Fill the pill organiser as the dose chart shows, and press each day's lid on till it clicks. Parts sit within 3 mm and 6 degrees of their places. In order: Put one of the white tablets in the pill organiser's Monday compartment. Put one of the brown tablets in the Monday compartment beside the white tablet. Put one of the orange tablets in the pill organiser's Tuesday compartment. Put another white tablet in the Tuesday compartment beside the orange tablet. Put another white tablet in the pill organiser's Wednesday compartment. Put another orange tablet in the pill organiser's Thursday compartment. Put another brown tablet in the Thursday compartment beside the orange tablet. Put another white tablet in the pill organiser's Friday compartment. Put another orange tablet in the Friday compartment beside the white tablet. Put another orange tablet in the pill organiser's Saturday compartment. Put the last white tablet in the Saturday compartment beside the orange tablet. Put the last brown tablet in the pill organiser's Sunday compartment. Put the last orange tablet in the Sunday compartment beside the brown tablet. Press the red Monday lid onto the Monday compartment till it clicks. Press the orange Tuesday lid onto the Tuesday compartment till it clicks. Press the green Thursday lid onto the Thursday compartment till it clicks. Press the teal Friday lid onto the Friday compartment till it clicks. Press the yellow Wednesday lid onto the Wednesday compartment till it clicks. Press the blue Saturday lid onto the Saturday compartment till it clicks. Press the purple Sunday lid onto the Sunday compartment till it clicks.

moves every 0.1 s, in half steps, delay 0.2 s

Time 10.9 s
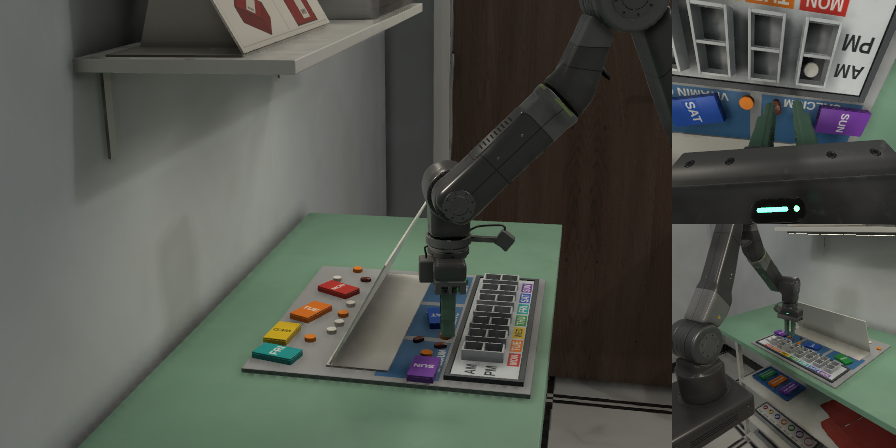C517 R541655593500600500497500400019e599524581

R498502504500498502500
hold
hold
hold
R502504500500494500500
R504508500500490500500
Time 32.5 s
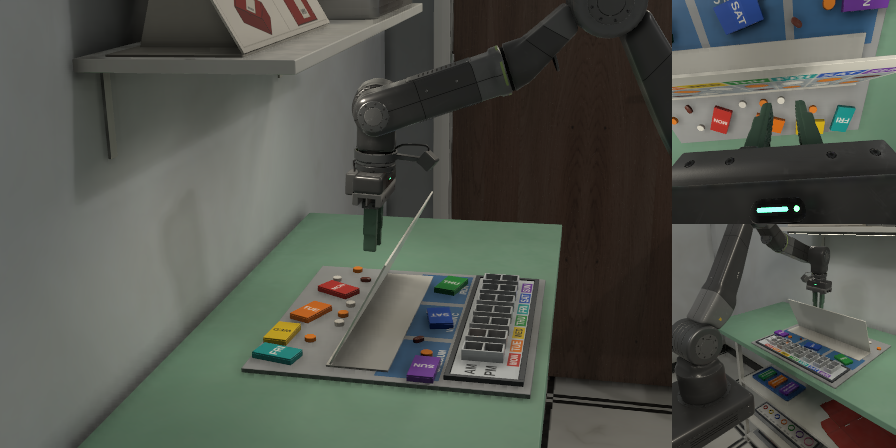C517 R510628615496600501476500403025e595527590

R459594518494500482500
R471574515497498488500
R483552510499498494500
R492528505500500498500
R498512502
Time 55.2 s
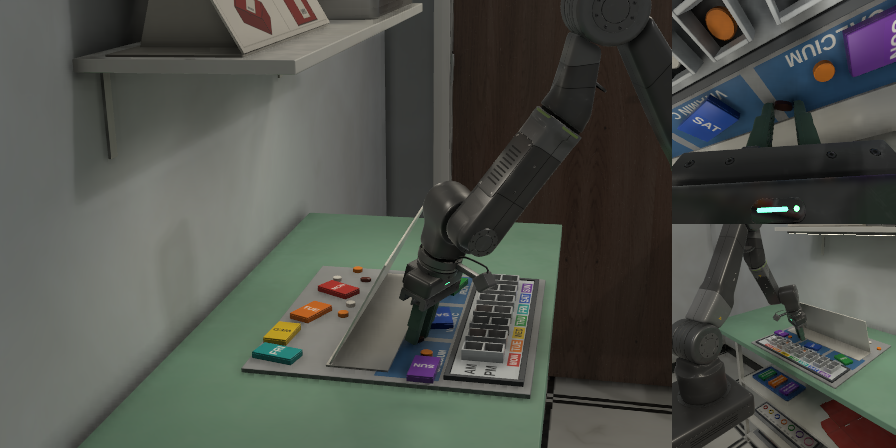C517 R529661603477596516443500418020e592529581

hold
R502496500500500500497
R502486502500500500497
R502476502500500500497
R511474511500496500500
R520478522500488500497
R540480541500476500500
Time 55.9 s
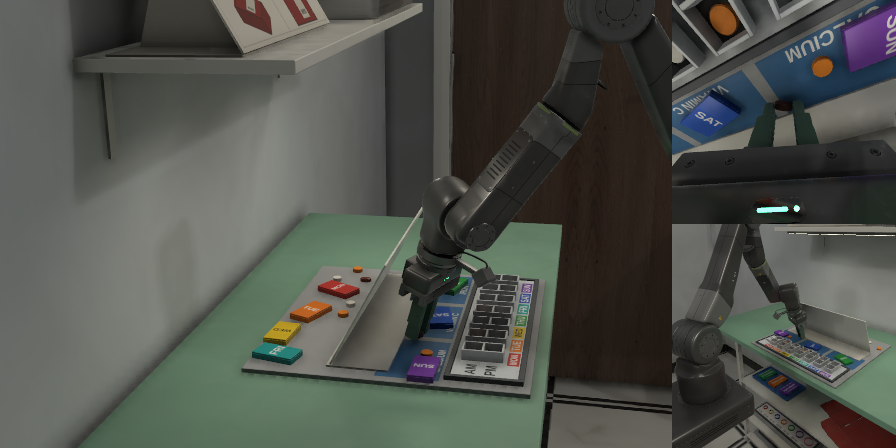C517 R529659603478596516443500418020e594527581

R559482553500464500500
R581482557500456500500
R595486552500452500500
R600490538500452500500
R596496524502456500500
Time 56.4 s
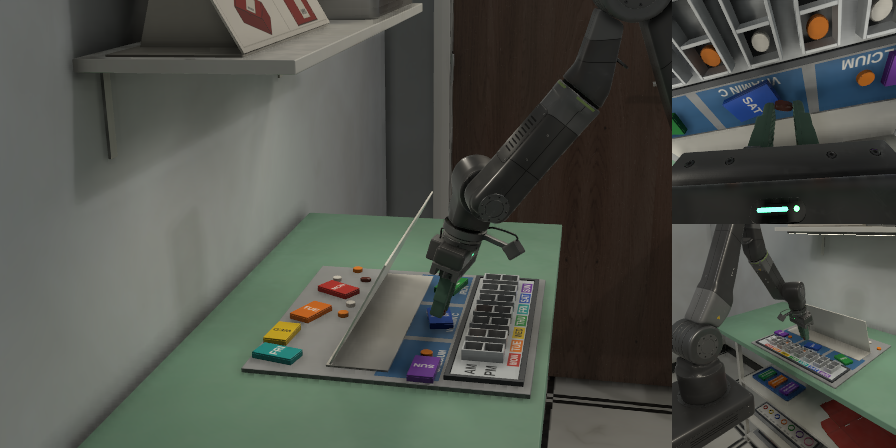C517 R541654614474596509466500406020e604521589

R577502511502464500500
R554506503500474500500
R530506499500484498500
R516504499
hold
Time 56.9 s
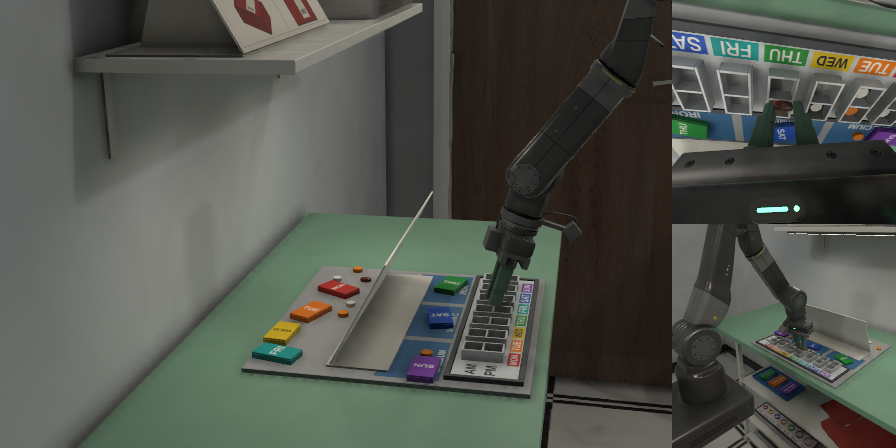C517 R562653620472596500499500400020e616515595

R502500500
hold
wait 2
R500504500
R500508500
R502506500
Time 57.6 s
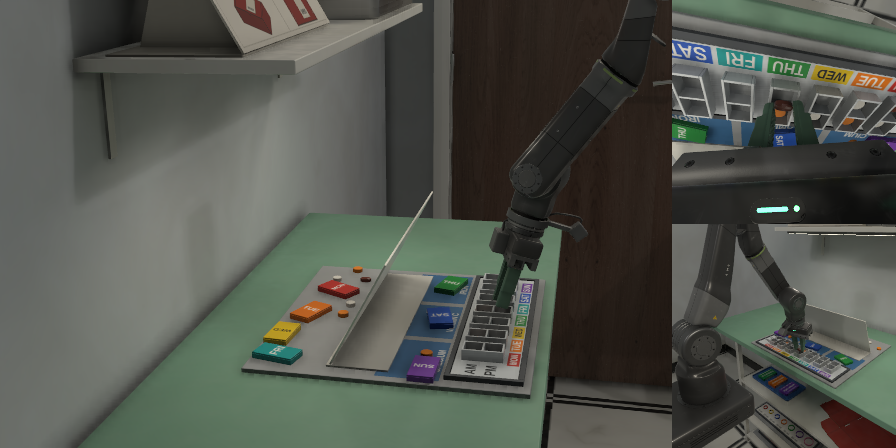C517 R565654620473596499504500400020e617515595

R502504498500502500513
hold
hold
hold
hold
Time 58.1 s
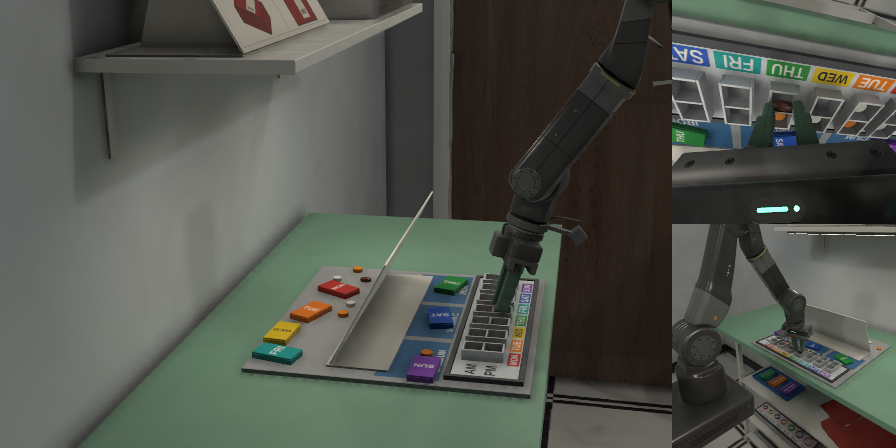C517 R565655620473596499503500400030e615516596

hold
hold
R502498500500500498500
R502496500501500494500
R504496500501500486500
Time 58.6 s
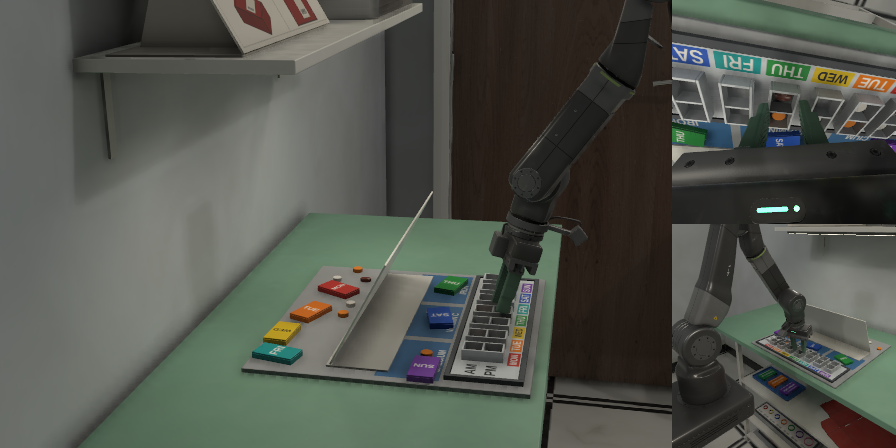C517 R565655620473596499503500400033e615516596

R504496500500500478500
R504498500500500474500
R506498499502500476500
R506500499500500480500
R504500500501500486500
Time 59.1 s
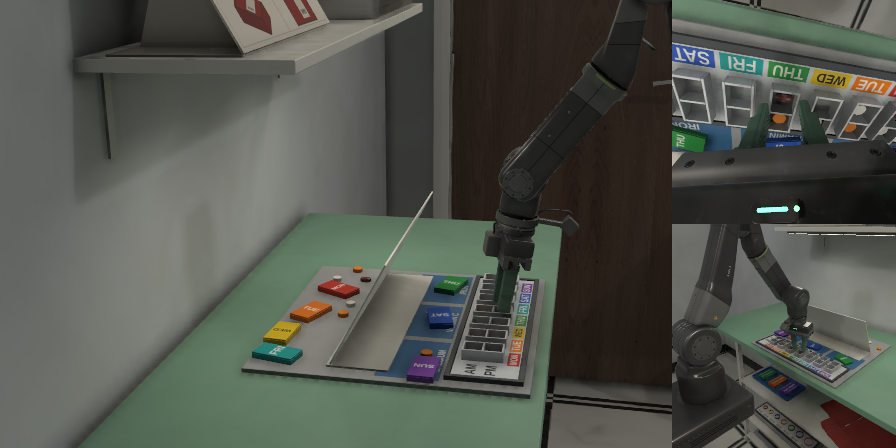C517 R566655620488599499503500400033e613517595

R502502500501500492500
R502500500500500496500
hold
hold
hold
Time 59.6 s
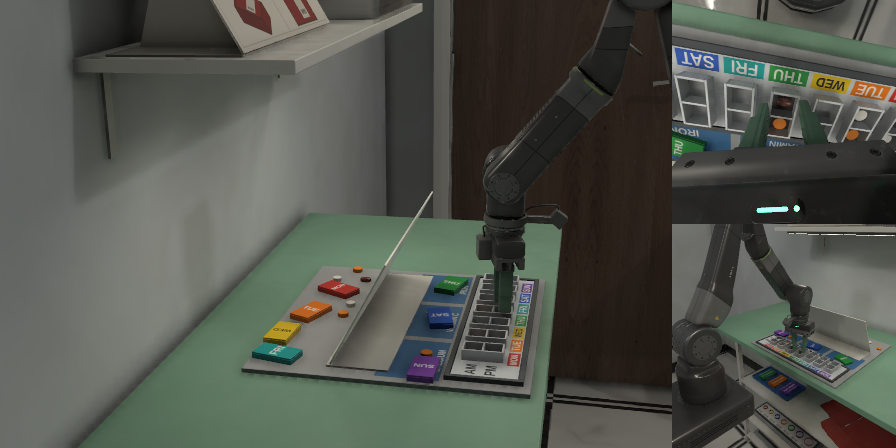C517 R566655620500600500503500400033e610518594

R502494500
R500488500500500500492
R494480501
R486470503500504502500
R471450511500508504500
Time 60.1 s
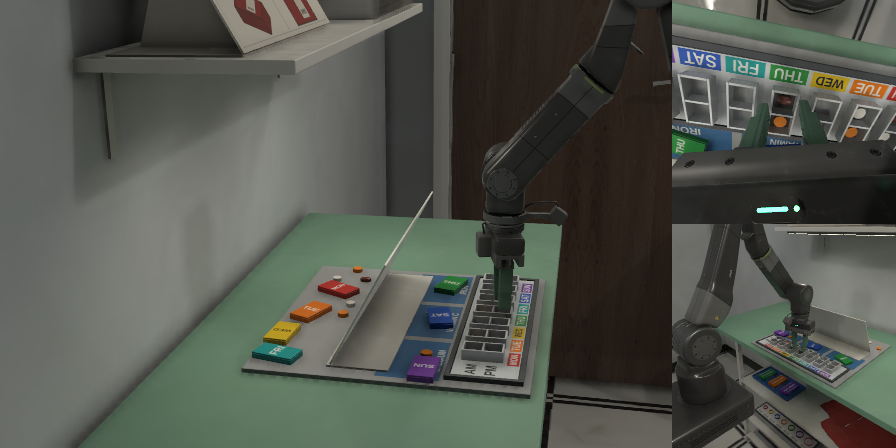C517 R566653621500600500503500400033e610518594

R453428516502510504500
R438412521503514506500
R430406524501516506500
R424406527501516506500
R418410527501516506500
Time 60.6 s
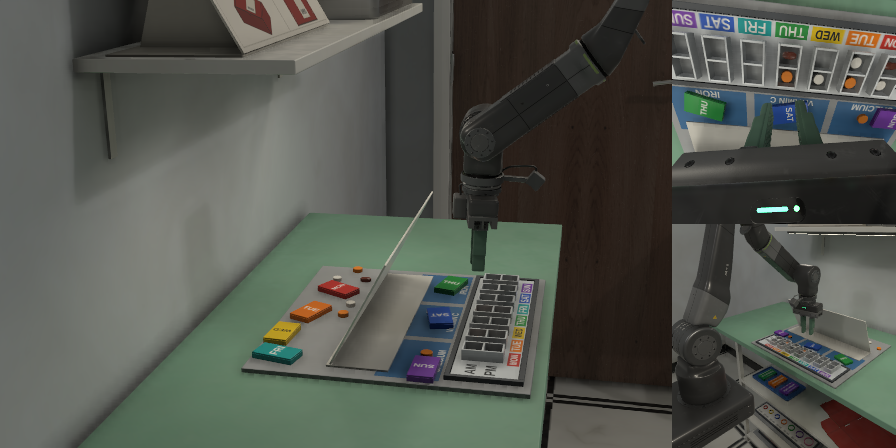C517 R554636624496600501493501400025e617515593

R414422527501516506500
R414440527501516506500
R420474525500512504500
R426512524498508502500
R430552524498504496500
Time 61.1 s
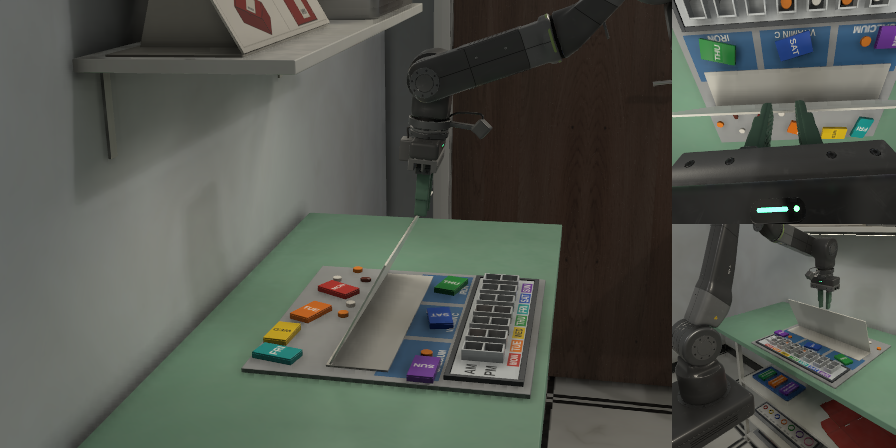C517 R531615632491600502478501402025e613517595

R434582524497502490500
R438602523497500486500
R444606523496500482500
R450602520496498482500
R455594518497498484500
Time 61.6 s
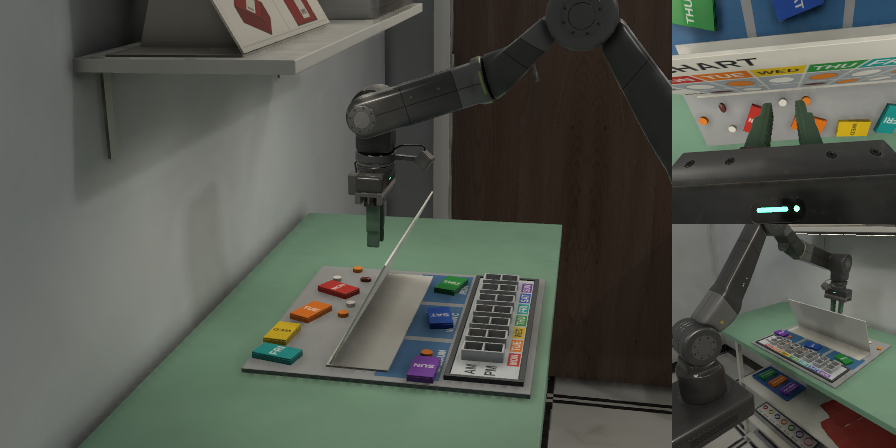C517 R512635638500600500476500403025e590533601

R469574513497500488500
R481552508497500492500
R490528503
R496514500500500498500
R500504500
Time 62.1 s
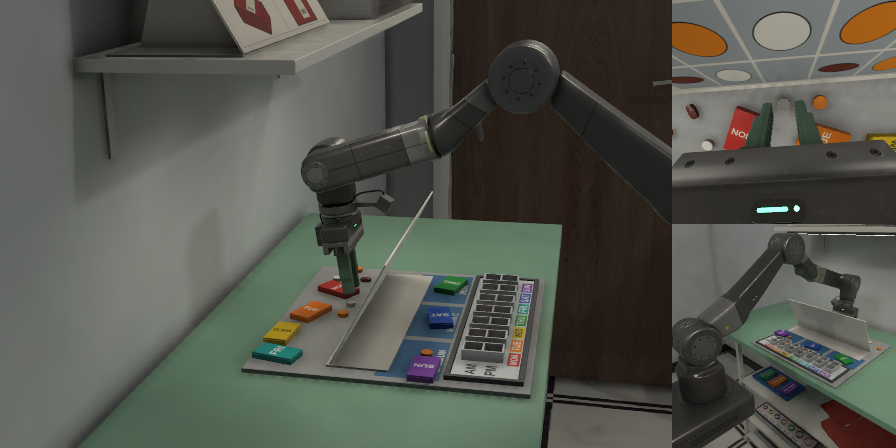C517 R503654642513599497476500403025e571556607

hold
hold
R502508500
R504518500
R504520500
R502514500500500500496
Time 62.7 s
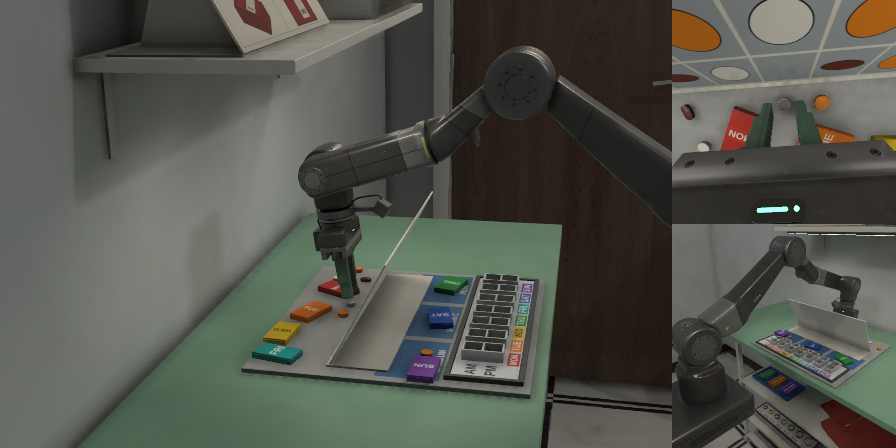C517 R502657642514599497476500403025e569558607

R502508500
R502504500
R502500498500500502497
hold
R502498500500500500497
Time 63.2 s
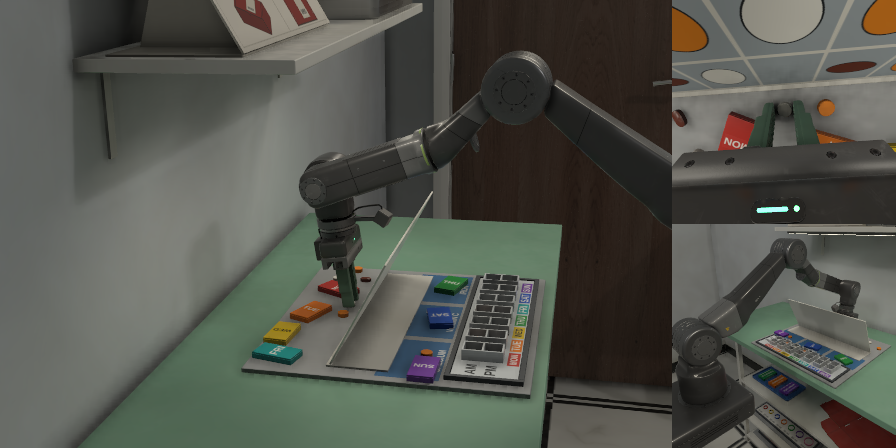C517 R502661642514599497476500403021e568560608

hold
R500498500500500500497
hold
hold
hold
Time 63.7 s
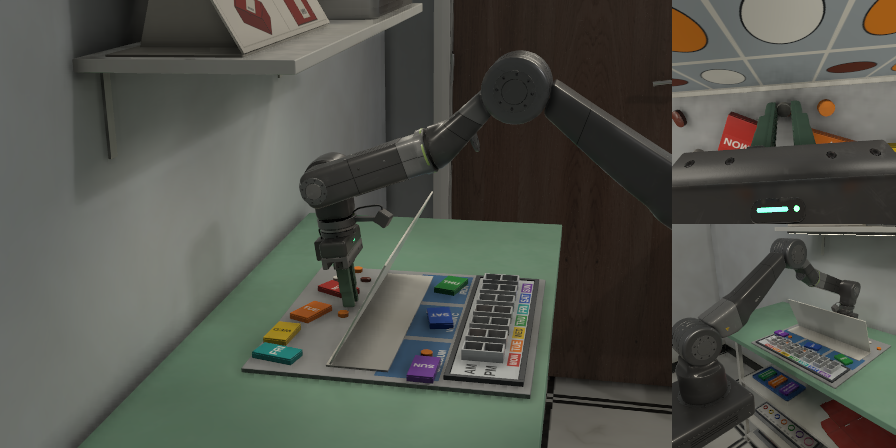C517 R502661642513599497476500403015e568560608

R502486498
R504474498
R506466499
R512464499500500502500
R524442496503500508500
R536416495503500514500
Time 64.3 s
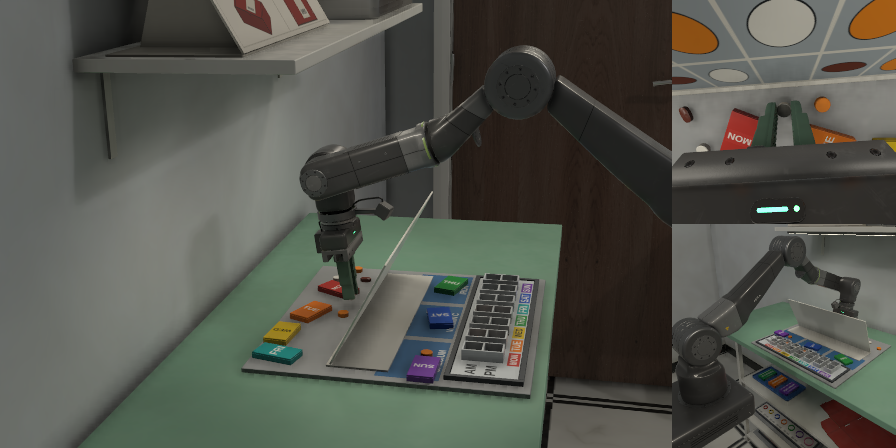C517 R503657642513599497476500403015e570557607

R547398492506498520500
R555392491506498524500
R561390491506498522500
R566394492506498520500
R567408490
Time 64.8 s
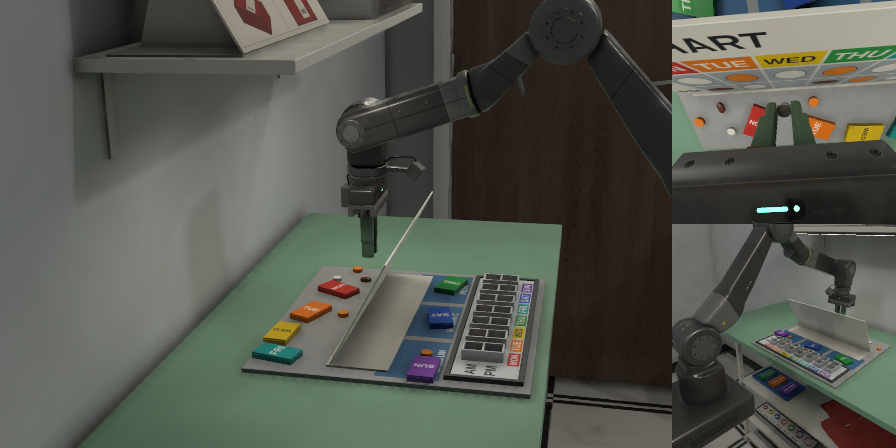C517 R513635641499600500477500403015e588535603

R571428490
R575470490497500494500
R579508489497502488500
R581550489497502484500
R579580489497500484500
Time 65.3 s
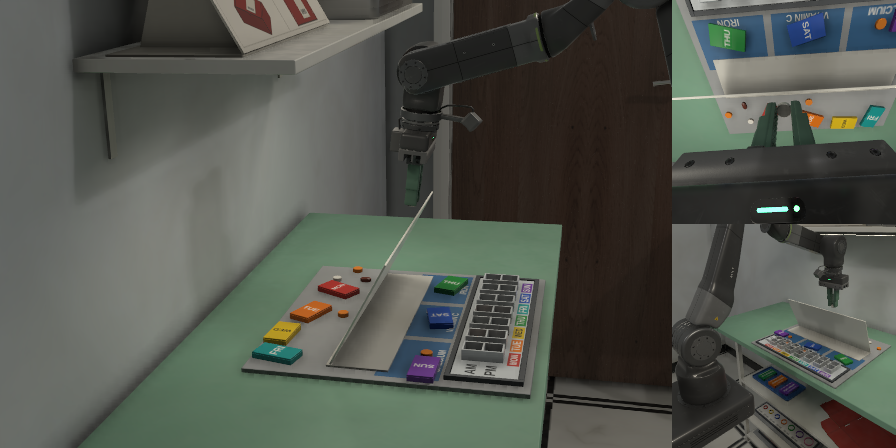C517 R532614638491600502478500402015e612518598

R575596490495500484500
R569602490495502484500
R564600493497502486500
R556594493497500486500
R542574494497500490500
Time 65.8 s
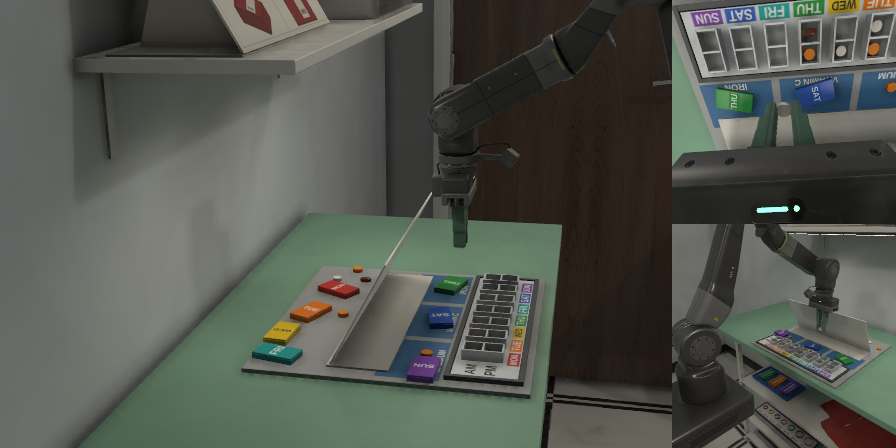C517 R552635636505600498477500403015e611518600

R528552496499500494500
R516528497
R508512497500500498500
R504504500
hold
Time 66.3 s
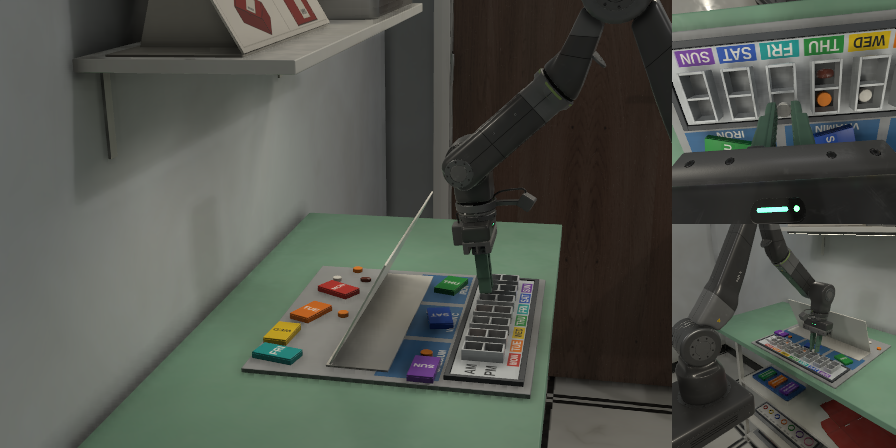C517 R562653635513599497477500403015e603524603

hold
hold
R502502498
R502508498
R502508498
R502504500500500500518
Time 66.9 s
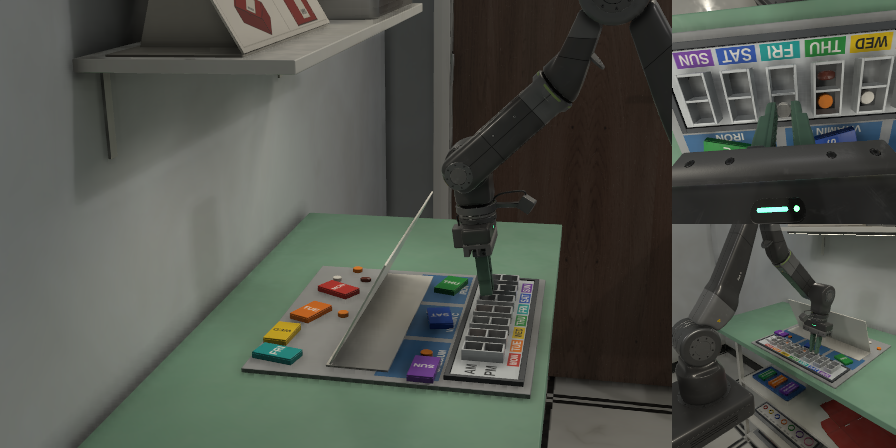C517 R562654635514599497477500403015e602524603

hold
hold
R500498498
hold
hold
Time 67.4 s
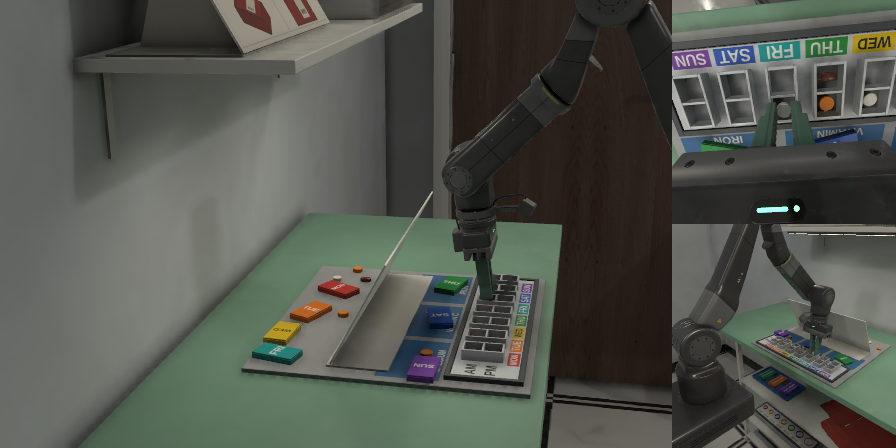C517 R562656635514599497477500403018e601525604

hold
hold
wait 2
R502490500
R502480500500500500494
R496474498500500502500
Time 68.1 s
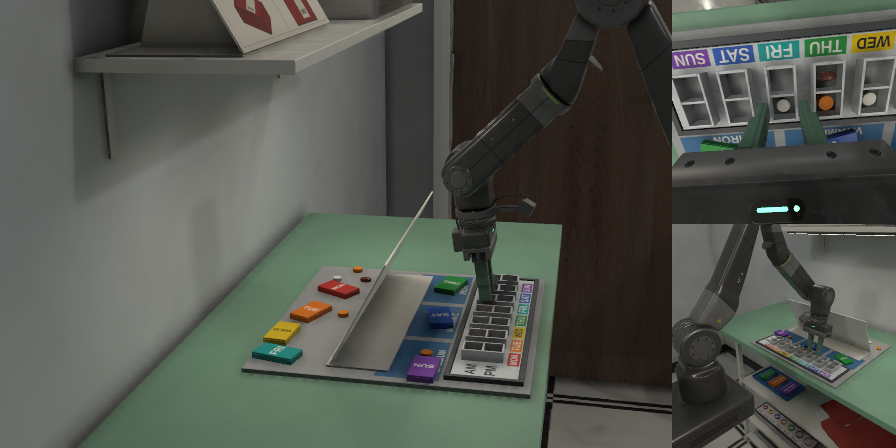C517 R562656635514599497477500403033e601525604

R488468497500500504500
R474446498503500506500
R460424497503500510500
R448408496503502512500
R439400495503502514500
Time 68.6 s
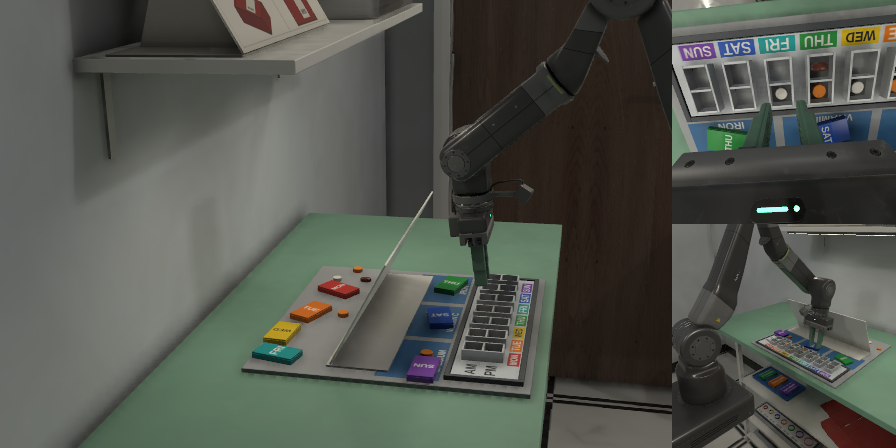C517 R559647635511599497477500403027e606521601

R431400496503502516500
R425406496503502516500
R419426497503500514500
R418452499503500512500
R420488499503500508500
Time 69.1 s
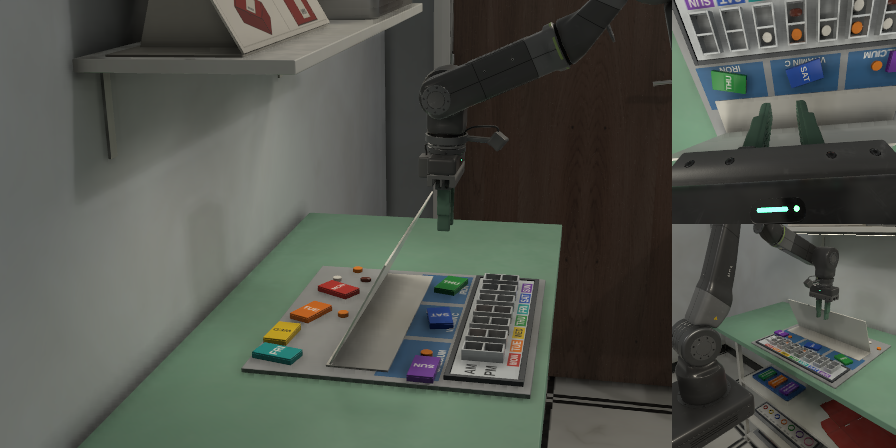C517 R541621634498600500475500403027e614517596

R422522499501500506500
R425560496500498500500
R429586494497498492500
R433598492497500486500
R439602493496500482500
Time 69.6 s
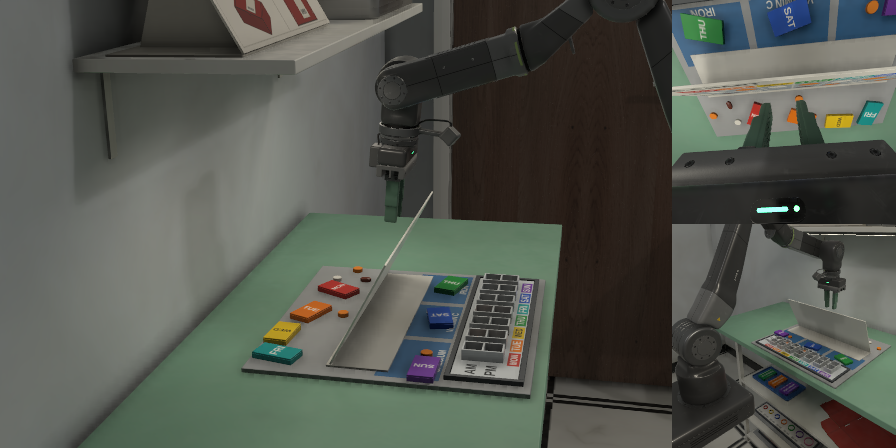C517 R521619633492600502475500403027e600524597

R447598492494498482500
R453592494495498484500
R465572495497500488500
R478550498499500490500
R490526499
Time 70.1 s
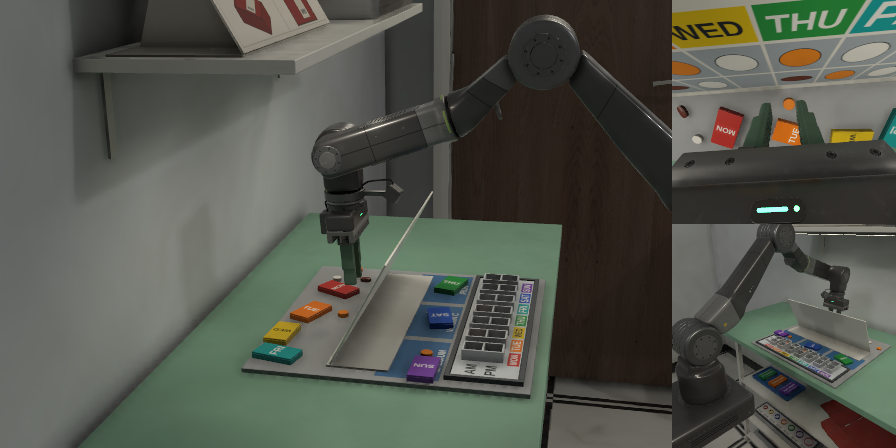C517 R503649631509600498477500403027e574549601

R496512498
R500502500
hold
hold
hold
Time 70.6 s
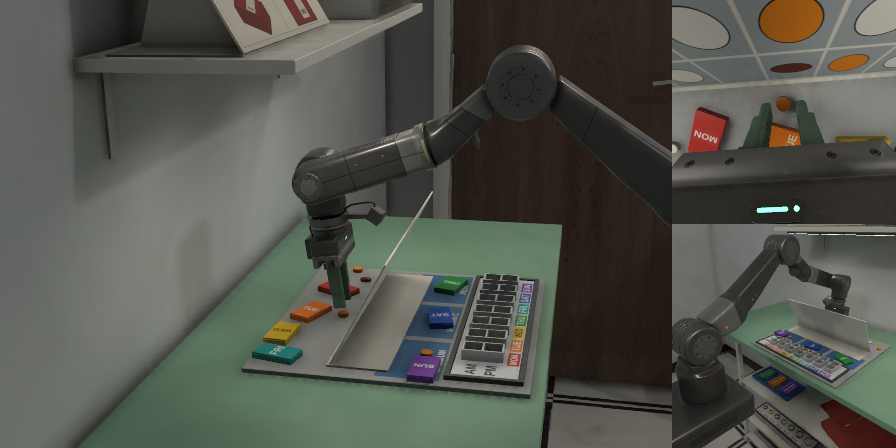C517 R499656631513599497477500403027e569557601

R502508500
R504518500
R504520500
R502516500498500500496
R500510500
R500504500
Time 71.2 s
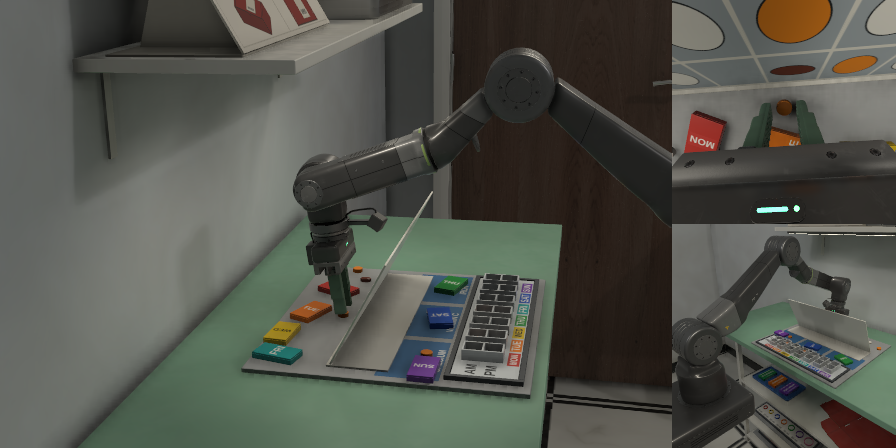C517 R499659631513599497477500403027e568558601

R502500500
R504498500502500500497
R502498500500500500497
R500498498500500500497
R502500500500500500497
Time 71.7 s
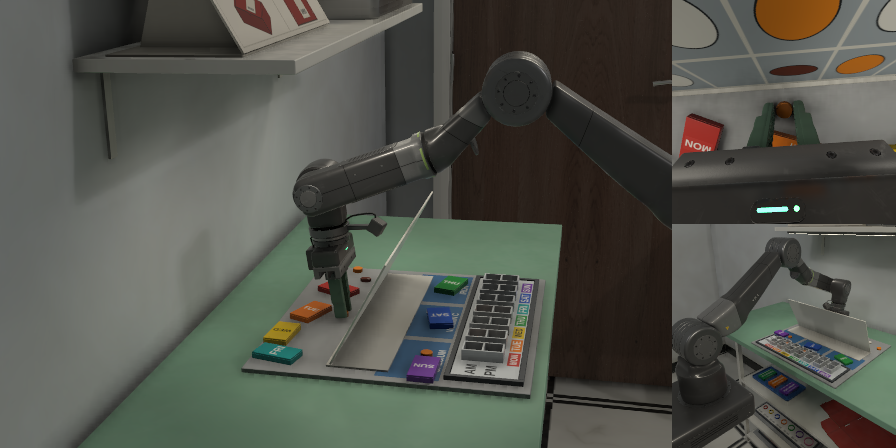C517 R499661631513599497477500403021e567559601

R502496500500500500496
R502486500
R502474500
R506468499500500502500
R512466501500500504500
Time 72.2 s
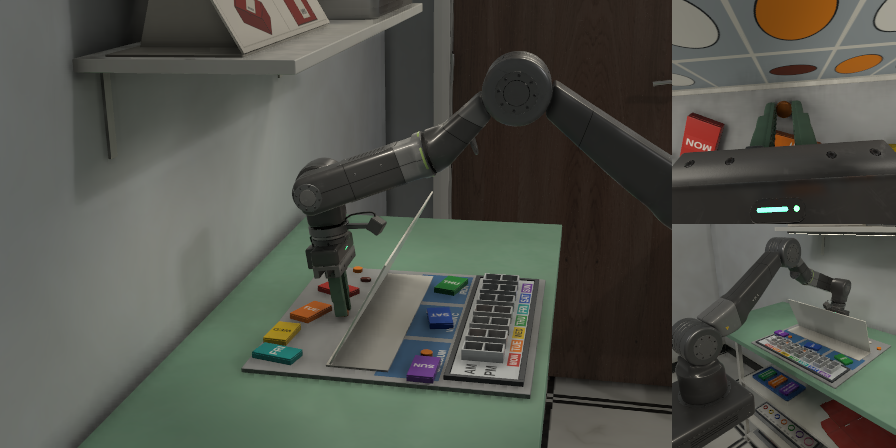C517 R499661631514599497477500403017e568559601

R522446502503502508500
R534422503503502512500
R547404504503502516500
R554398503506500520500
R558398503506500522500
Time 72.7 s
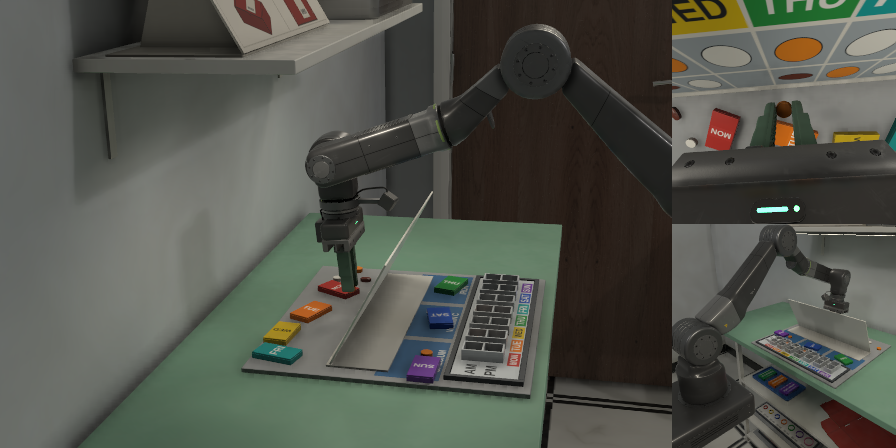C517 R503647631508600498476500403017e576547600

R562400503504500520500
R565408505503500512500
R569420504
R572450502
R576482499499500494500
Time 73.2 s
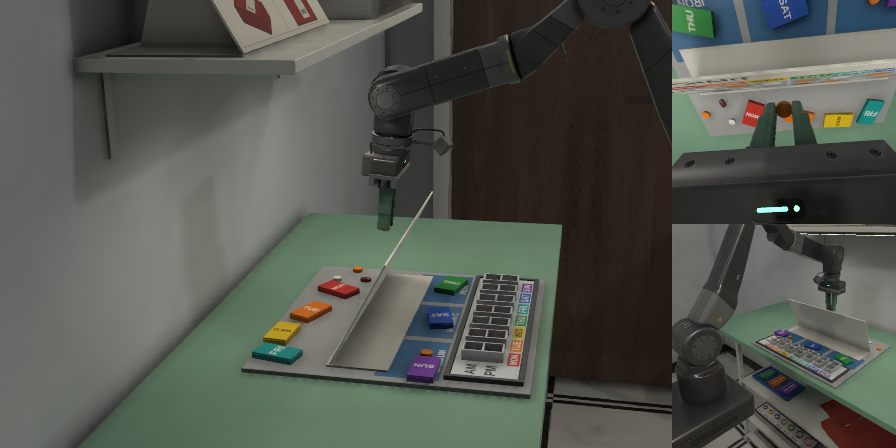C517 R519620633490600502476500403017e602523597

R584520499497500490500
R588550498497500486500
R588570498497500486500
R584580499497498486500
R580586499497498486500
